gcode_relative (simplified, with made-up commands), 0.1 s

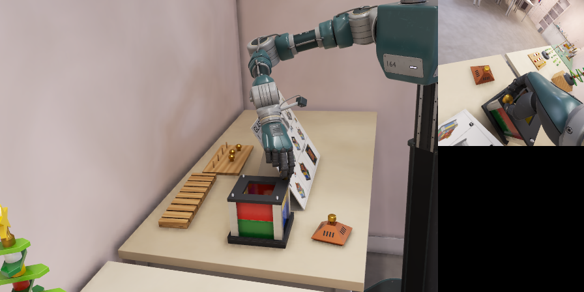R 498 -53 161, 0 0 -100, 36 93 0, 16, tips 14 32 124, 25 63 126, 5 62 125, -10 42 57, -22 41 51. Base. Camera 1222 892 714, -45 -81 -36, -85 51 -9

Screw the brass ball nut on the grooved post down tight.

G91 G1 X0.0 Y0.0 Z0.0 A0.0 B0.0 C-8.5 S0.9
